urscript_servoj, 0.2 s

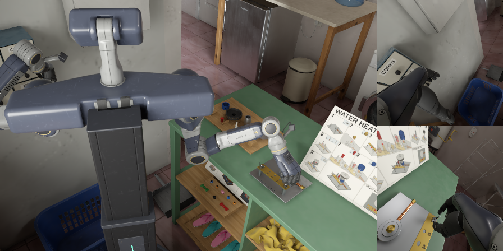R joints 51 21 47 100 -44 -88 43, -1 -601 87, 0 0 -100, -87 -49 0, 12, tips 16 28 125, 15 66 126, 7 43 71, -10 40 65, -21 39 59. L joints 72 83 -55 125 76 -98 45, 401 260 339, 0 0 -100, -100 0 0, 96, tips 15 12 123, 21 -106 124, 4 -106 125, -13 -107 122, -28 -102 104. Torso joints 656. Base. Camera -824 -51 1102, 76 -15 -64, -17 -98 2
servoj([0.8825, 0.3751, 0.8182, 1.7509, -0.7610, -1.5365, 0.7479]) # right
rq_move(224) # right
set_thumb([0.016, 0.028, 0.125]) # right
set_index([0.015, 0.066, 0.126]) # right
set_middle([0.007, 0.043, 0.071]) # right
set_ring([-0.010, 0.040, 0.065]) # right
set_little([-0.021, 0.039, 0.059]) # right
servoj([1.2497, 1.4538, -0.9579, 2.1765, 1.3215, -1.7135, 0.7808]) # left
rq_move(0) # left
set_thumb([0.015, 0.012, 0.123]) # left
set_index([0.021, -0.106, 0.124]) # left
set_middle([0.004, -0.106, 0.125]) # left
set_ring([-0.013, -0.107, 0.122]) # left
set_little([-0.028, -0.102, 0.104]) # left
set_torso([0.656])
set_base([0.000, 0.000, 0.0000])

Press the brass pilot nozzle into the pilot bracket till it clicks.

servoj([0.8325, 0.4036, 0.7834, 1.8008, -0.7994, -1.6159, 0.7391]) # right
rq_move(230) # right
set_thumb([0.016, 0.031, 0.125]) # right
set_index([0.015, 0.064, 0.126]) # right
set_middle([0.007, 0.043, 0.074]) # right
set_ring([-0.010, 0.040, 0.066]) # right
servoj([1.2494, 1.4529, -0.9590, 2.1748, 1.3205, -1.7124, 0.7793]) # left
set_little([-0.028, -0.104, 0.102]) # left
set_base([0.000, 0.000, -0.0002])
